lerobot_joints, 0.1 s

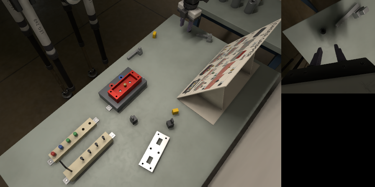R joints -92 94 95 96 86 85 97, 618 377 68, -1 -1 -100, 99 -17 -1, 40. Torso joints 671. Base. Camera 1019 -389 823, -35 36 -87, 74 67 -2
{"j1.pos": -92.4, "j2.pos": 93.9, "j3.pos": 95.0, "j4.pos": 95.6, "j5.pos": 86.2, "j6.pos": 85.1, "j7.pos": 96.7, "grip.pos": 36, "t1.pos": 670.9, "forward.pos": 0.0, "left.pos": 0.0, "turn_left.pos": 0.0}

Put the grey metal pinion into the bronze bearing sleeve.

{"j1.pos": -92.0, "j2.pos": 93.6, "j3.pos": 95.7, "j4.pos": 89.3, "j5.pos": 86.4, "j6.pos": 84.9, "j7.pos": 95.5, "grip.pos": 36, "t1.pos": 670.9, "forward.pos": 0.0, "left.pos": -0.1, "turn_left.pos": 0.0}
